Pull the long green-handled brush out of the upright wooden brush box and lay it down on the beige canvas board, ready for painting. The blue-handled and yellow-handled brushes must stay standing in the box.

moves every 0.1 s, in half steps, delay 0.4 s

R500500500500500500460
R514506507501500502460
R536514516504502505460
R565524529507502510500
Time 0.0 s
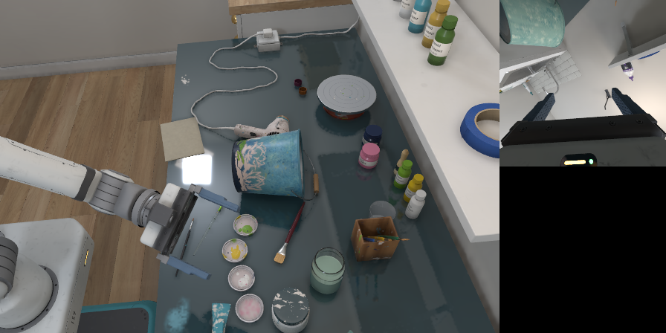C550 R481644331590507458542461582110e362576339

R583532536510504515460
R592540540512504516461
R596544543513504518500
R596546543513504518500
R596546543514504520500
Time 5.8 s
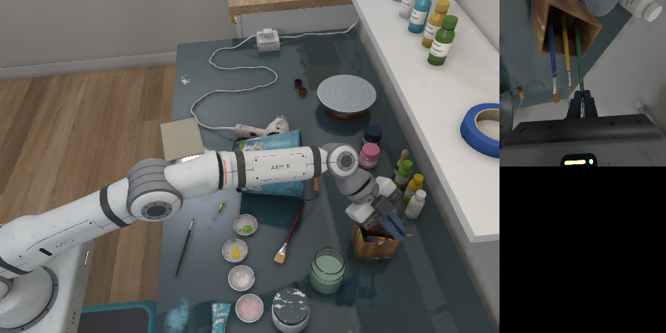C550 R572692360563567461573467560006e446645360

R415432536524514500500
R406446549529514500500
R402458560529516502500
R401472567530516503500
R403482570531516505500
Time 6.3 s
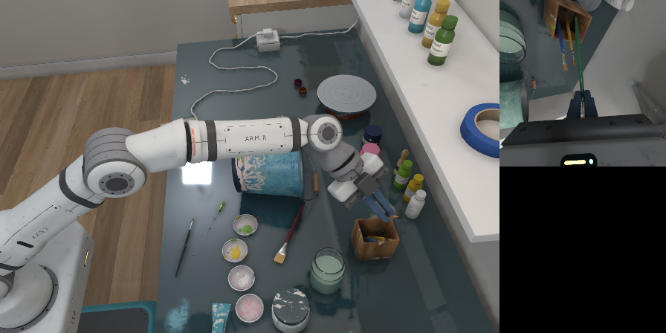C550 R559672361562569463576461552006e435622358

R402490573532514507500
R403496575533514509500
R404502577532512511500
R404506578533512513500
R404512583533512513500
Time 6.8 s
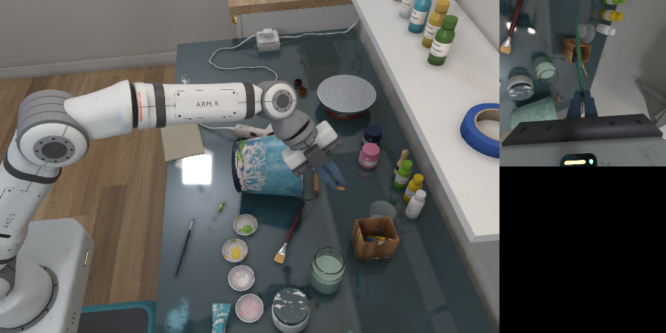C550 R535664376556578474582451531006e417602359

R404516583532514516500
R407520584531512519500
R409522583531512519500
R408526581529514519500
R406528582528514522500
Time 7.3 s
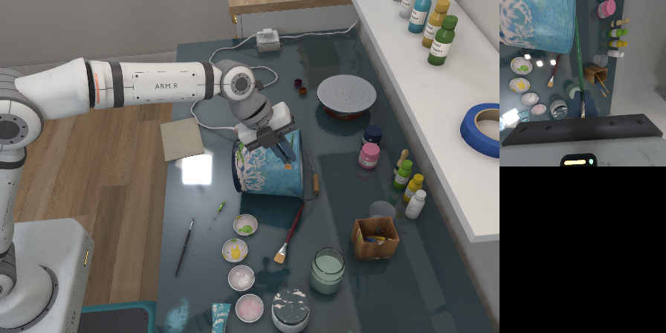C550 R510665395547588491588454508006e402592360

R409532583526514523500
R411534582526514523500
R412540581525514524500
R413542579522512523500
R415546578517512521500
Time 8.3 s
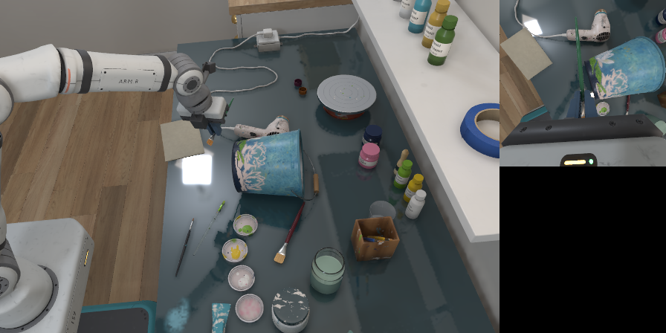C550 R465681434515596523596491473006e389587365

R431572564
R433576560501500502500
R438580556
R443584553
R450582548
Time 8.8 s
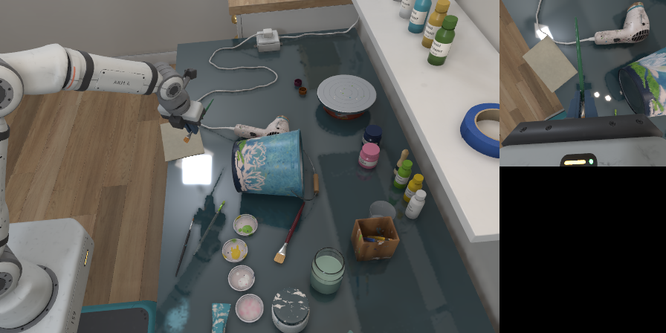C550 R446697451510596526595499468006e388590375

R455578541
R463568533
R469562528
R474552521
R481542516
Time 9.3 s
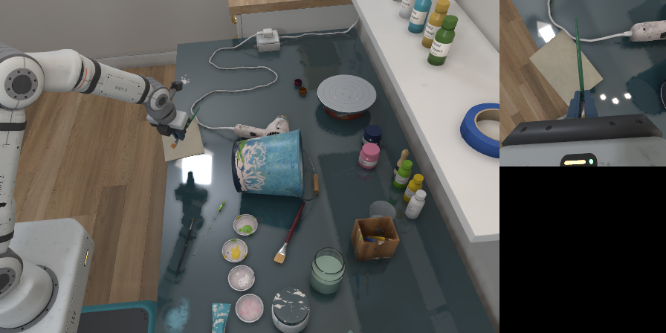C550 R431717464509596526595500468006e388597388

R489522510
hold
hold
hold
hold
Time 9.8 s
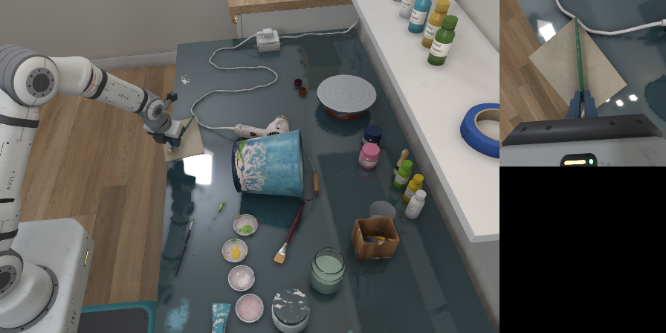C550 R424731469509596526595500468006e388604398

R494504501
R488510503
R488514503
R494512501500500500518
R499508498
hold
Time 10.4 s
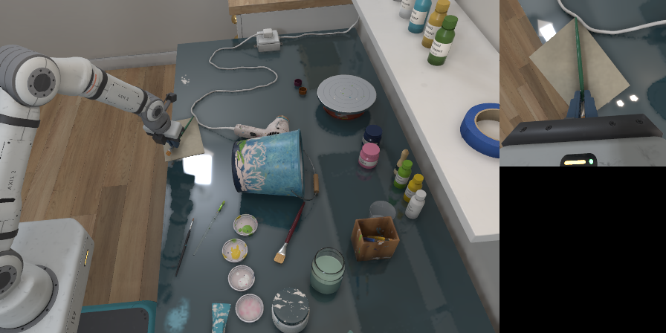C550 R423731470509596527595500468006e388605399

hold
R500496500500500500540
R498482496500500500540
R497464495500500500540
R496440491500500500540
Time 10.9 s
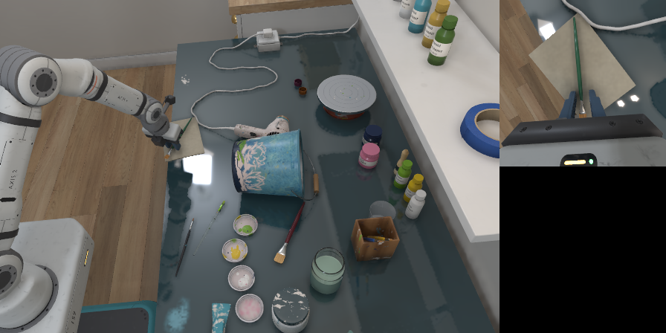C550 R422734470509596527595500468024e388606400

R496422491500500500540
R497412488500500500540
R496412486500500500540
R497424488500500500532
R497442493
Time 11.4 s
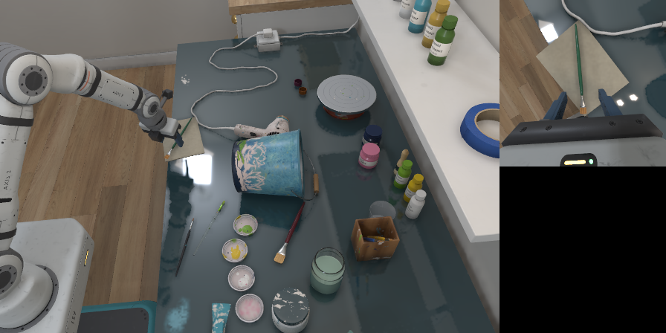C550 R422725469509596527595500468065e386602397

R499468498
hold
hold
hold
hold
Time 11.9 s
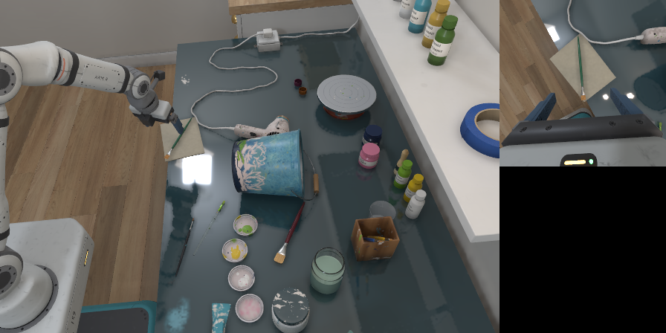C550 R421707466509596527595500468109e380593386

hold
hold
hold
hold
hold
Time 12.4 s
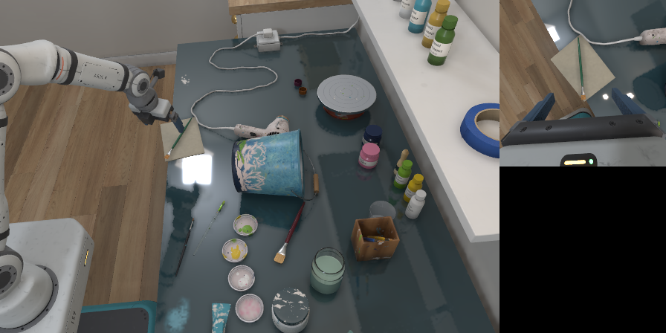C550 R421706467509596527595500468110e380592386

hold
hold
hold
hold
hold
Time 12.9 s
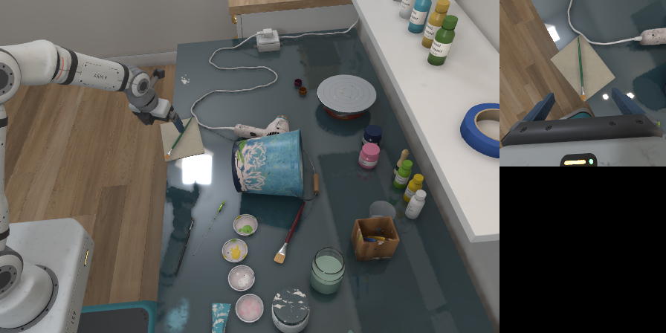C550 R421706467509596527595500468110e380592386

done
